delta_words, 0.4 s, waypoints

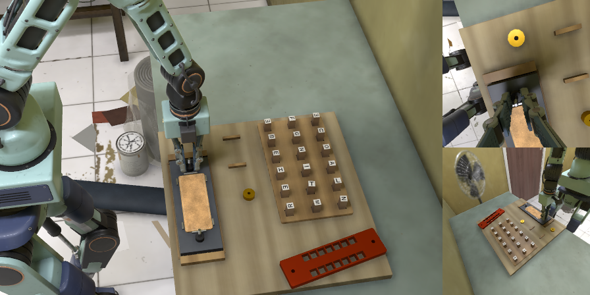R -77 1104 841, 0 100 -1, 99 0 15, 18. Base. Camera 1162, 0 78 62, 100 0 0

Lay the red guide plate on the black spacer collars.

R up 2 open 9 B500500500
